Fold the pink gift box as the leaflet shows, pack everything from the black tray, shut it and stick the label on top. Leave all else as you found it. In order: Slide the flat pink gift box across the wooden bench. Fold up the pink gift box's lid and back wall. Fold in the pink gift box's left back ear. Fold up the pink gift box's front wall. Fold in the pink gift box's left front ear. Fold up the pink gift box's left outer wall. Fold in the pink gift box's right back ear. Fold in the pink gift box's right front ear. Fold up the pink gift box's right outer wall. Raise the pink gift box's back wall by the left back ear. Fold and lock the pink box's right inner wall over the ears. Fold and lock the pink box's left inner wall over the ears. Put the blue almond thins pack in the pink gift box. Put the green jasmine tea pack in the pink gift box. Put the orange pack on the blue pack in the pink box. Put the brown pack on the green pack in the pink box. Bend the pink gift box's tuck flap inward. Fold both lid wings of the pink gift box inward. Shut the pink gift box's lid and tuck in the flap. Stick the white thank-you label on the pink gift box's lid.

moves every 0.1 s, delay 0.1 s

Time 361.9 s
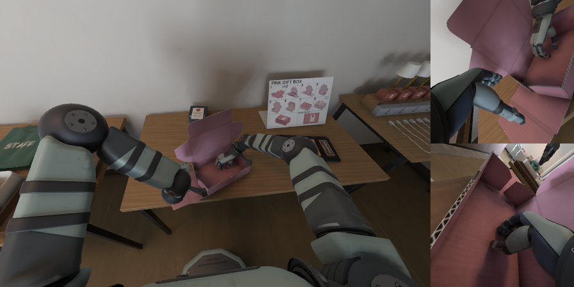C549 R511678357500600493401499486022t513523604i518558605m503558605r489558602e557587315 L467646325500598518505518402081t513511603i518411604m503411605r490410602e435548296

Rt499498499 L478496486502514500500e428503472
Rt499498500 L480497487501514501500e429508465
L481497489501514501500e431515459
Rt500500501m499504502 L482498490501515500500
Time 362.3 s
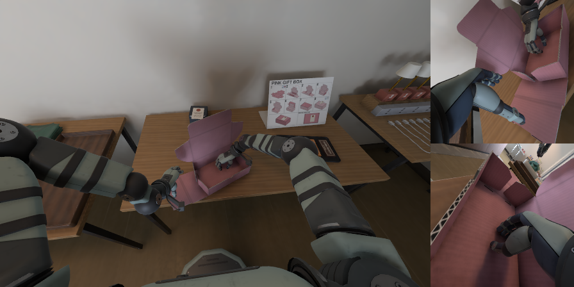C549 R512678357500600493401499486023t512521604i518558605m504556605r489558602e557587314 L459645318503598519483520403081t513511603i518411604m503411605r490410602e407549285

L481499490500517500500
Rm499505502 L480500489500519500500
Rt501499500 L480499490501520500500
L481500490501519500500
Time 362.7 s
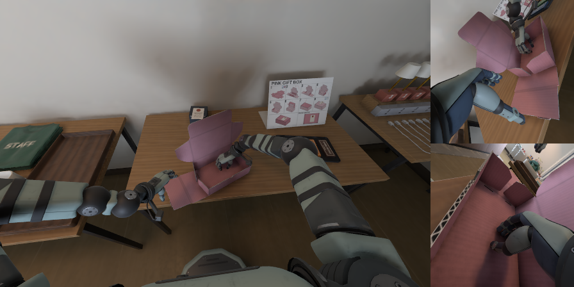C549 R512678358500600493401499486023t512522604i518558605m503557605r489558602e557587315 L451644314508598518461520410081t513511603i518411604m503411605r490410602e384557266

L482500490500518501500
Rt501498501m500505502 L485500491500515501500
Rt502498501 L492500495500509500500
L498500498
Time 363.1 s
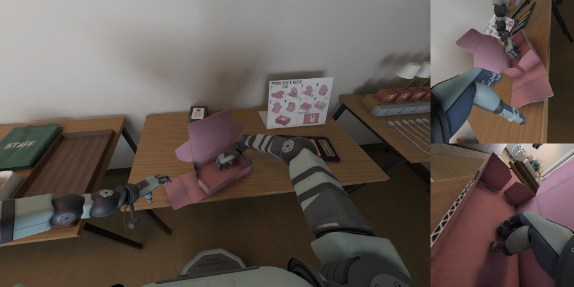C549 R512678358500600493401499486023t512522604i518558605m503557605r489558602e557587315 L444644310513598517440521423081t513511603i518411604m503411605r490410602e376560250

Rm500505502
Rt502497501m500506502
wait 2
Rt502496501
L502500499
Rt502495501
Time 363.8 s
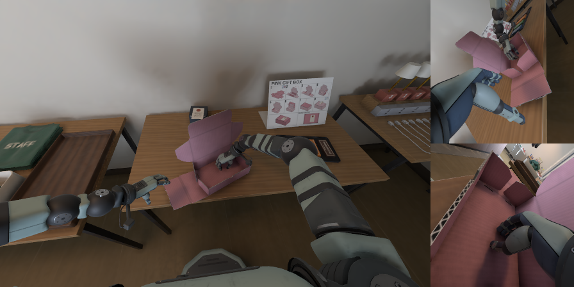C549 R512678358500600493401499487022t512523605i518558605m504557605r489558602e557587315 L443644309514598516438521425081t513511603i518411604m503411605r490410602e376561248

Rm499506502 L502499500
hold
Rt502494500
Lt505496501i500498499m500499500
